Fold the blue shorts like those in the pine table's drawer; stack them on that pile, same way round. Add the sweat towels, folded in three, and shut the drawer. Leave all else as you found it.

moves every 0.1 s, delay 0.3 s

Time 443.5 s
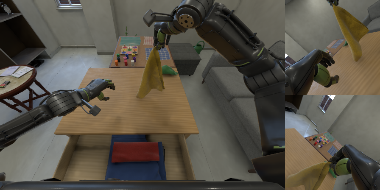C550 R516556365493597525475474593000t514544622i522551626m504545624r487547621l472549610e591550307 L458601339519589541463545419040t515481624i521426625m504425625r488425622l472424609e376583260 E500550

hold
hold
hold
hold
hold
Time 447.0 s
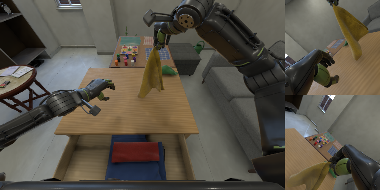C550 R516556365493597525475474593000t514544622i522551626m504545624r487547621l472549610e591550307 L458601339519589541463545419040t515481624i521426625m504425625r488425622l472424609e376583260 E500550

hold
hold
hold
hold
hold
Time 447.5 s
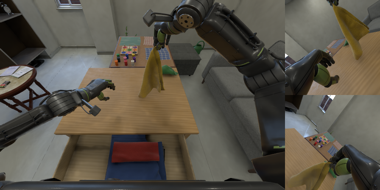C550 R516556365493597525475474593000t514544622i522551626m504545624r487547621l472549610e591550307 L458601339519589541463545419040t515481624i521426625m504425625r488425622l472424609e376583260 E500550

hold
hold
hold
hold
hold
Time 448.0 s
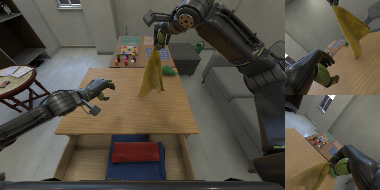C550 R516556365493597525475474593000t514544622i522551626m504545624r487547621l472549610e591550307 L458601339519589541463545419040t515481624i521426625m504425625r488425622l472424609e376583260 E500550

R499498498500501500500 L501499499500499498500t500498500i500502500m500502500r500503500l501503500
R498498499500502500500 L501498498500497496500t500495500i500504500m500505500r500505500l501505500
R496498499501504500500 L501498497499495494500i500504500
R494497499501505500500 L502498496499493492500t500496500i500502500m500501500l500502500
R493497499500505500500 L503498496499492491500t501487497i500506499m501503499
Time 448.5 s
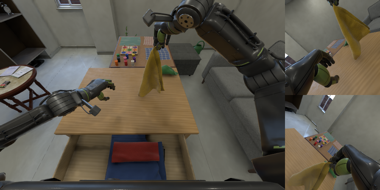C550 R515555365493597525476474594000t514544622i522551626m504545624r487547621l472549610e590550307 L458601339520589541465546419038t515480624i521427625m504427625r488427622l472425609e376583259 E500550

R494497500500505500500 L503498496499492491500t500498500i500501500m500501500
R494497499500504500500 L503498496498492491500t501493498i500505499m500504499
R494497499500505500500 L504498496499492491500t500507502i500498501m500499501
R494497499500505500500 L504498497499492491500
R494497500500505500500 L504498497499493491500
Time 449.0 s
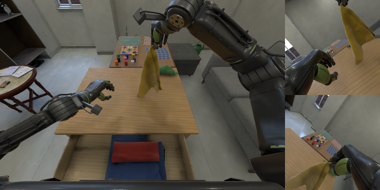C550 R512555365495596526484474595000t514544622i522551626m504545624r487547621l472549610e585548310 L459600338529586543483548414023t515470623i521432625m504431625r488430622l473428609e378588257 E500550

R493498500500505500500 L504498497499493491500
R494498499501505499500 L504498497499492491500e509511500
R494497499501505500500 L504498498499492492500e509513500
R494497499500505500500 L505499498498492492500
R494498500500505500500 L505498498498492491500
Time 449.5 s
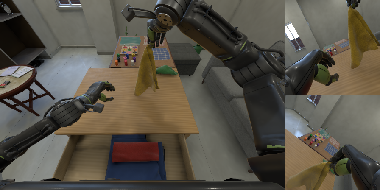C550 R508554366499596526494474596000t514544622i522551626m504545624r487547621l472549610e579545312 L462599337538581546507547412030t515476625i521431626m504430626r488430622l473428609e382595255 E500550

R494498500500505500500 L505498498499493491500
R493498499500505500500 L506498498499493491500
R494498499500506500500e488494502 L506498498499492491500
R494498499500506500500e490492501 L505498499499492491500
R494498500500505500500 L506499500499492492500
